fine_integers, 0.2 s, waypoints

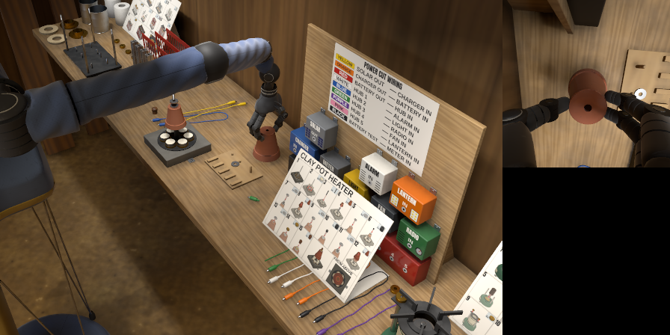R 1007 -89 105, 1 0 -100, -100 0 -1, 54, tips 0 -37 167, 15 40 173, -15 40 172. Base. Camera -129 -1568 1439, 45 63 -63, 82 -57 1
100722,-8892,10472,-22219,22139,-140,5413,0,-3688,16735,1517,3994,17315,-1517,3956,17158,0,0,0

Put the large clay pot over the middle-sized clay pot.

100732,-8866,10796,-22232,22179,-79,3913,0,-2121,16189,1517,2622,16907,-1517,2486,16749,-1,1,1
